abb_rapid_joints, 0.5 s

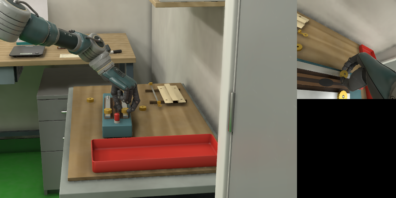R joints 55 66 -87 109 25 -59 85, 504 -289 81, 0 -1 -100, 95 -33 0, 16, tips 16 30 124, 24 62 125, 6 61 125, -10 40 59, -21 40 54. Torso joints 793. Base. Camera 415 -1785 623, 10 94 -32, 99 -11 0
MoveAbsJ [55.5,66.3,-87.5,109.5,25.4,-58.9,85.4], vmax, fine, tool0;
g_MoveTo 16.4;
Set_thumb [16.3,30.2,123.6];
Set_index [23.9,61.8,125.0];
Set_middle [5.6,61.5,124.8];
Set_ring [-9.6,40.1,59.0];
Set_little [-21.2,40.0,53.7];
Set_torso [792.7];
Set_base [0.0,0.0,0.0];

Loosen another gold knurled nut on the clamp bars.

MoveAbsJ [55.5,66.5,-87.5,109.2,25.7,-57.5,83.9], vmax, fine, tool0;
g_MoveTo 1.4;
Set_thumb [16.7,53.8,115.7];
Set_index [22.0,50.3,120.9];
Set_middle [5.5,50.4,119.8];
Set_ring [-10.2,43.5,55.5];
Set_little [-21.5,41.8,51.3];
